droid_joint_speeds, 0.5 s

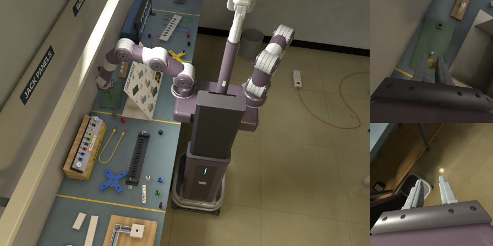R joints 26 0 60 121 108 30 0, 304 -186 193, 34 37 -87, 73 -68 -1, 36. L joints 92 56 9 90 67 33 46, 160 664 154, 50 17 -85, 31 -95 0, 21. Torso joints 846. Base. Camera -1006 120 1553, 57 2 -82, 12 -99 6

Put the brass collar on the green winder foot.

[0.00, 0.00, 0.00, 0.00, 0.00, 0.00, 0.00, 0.62, 0.01, 0.03, 0.01, -0.03, 0.04, 0.00, -0.03, 1.00, 0.000, 0.000, 0.000, 0.000]
